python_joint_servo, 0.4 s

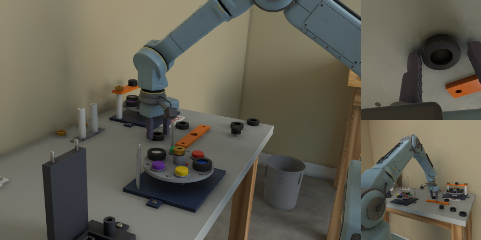R joints -11 51 -6 81 -10 57 8, 663 77 19, 1 0 -100, -34 -94 0, 47. Torso joints 506. Base. Camera 224 867 367, 39 -86 -32, -90 -43 5
arm.servo_j([-0.183, 0.884, -0.096, 1.410, -0.169, 0.987, 0.145])
arm.gripper.move(0.047)
torso.move(0.506)
base.move(0.000, 0.000, 0.000)

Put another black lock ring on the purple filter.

arm.servo_j([-0.183, 0.884, -0.096, 1.415, -0.167, 0.980, 0.147])
arm.gripper.move(0.029)
